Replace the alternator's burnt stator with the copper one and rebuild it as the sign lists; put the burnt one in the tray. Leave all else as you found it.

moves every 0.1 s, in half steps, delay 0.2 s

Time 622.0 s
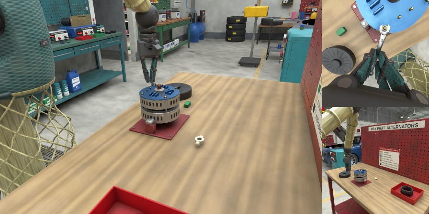C525 R480568472497600503403498476010e424424411

R499498499501496499500
R496496501503494497500
R492496511
R488496521499498499500
R488490521496498499500
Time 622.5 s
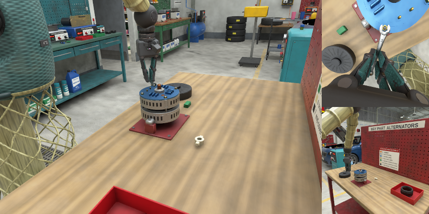C525 R479568472499600504404500474010e423423410

R489480514493498499500
R486466489496496499500
R480458464499490499500
R468464436500482500500e451484427
R456476413499474501500e447494408
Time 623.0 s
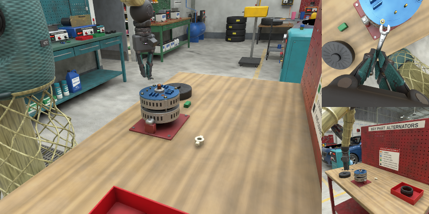C525 R476562473500600500404500471010e420418414

R450488405499472501500e442500402
R450492402499472501500e439502405
R449500403499470501500e437508406
R449504400499470501500e436514408
R449512400499472501500e435520412
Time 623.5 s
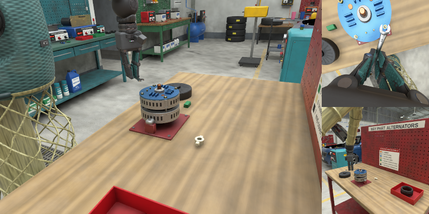C525 R463558447500600501416501446010e401417386

R452516400499472501500e435524415
R452524403499472501500e435528421
R450530405497472500500e435532423
R452538406497472500500e439538428
R455544409499474501500e445540436
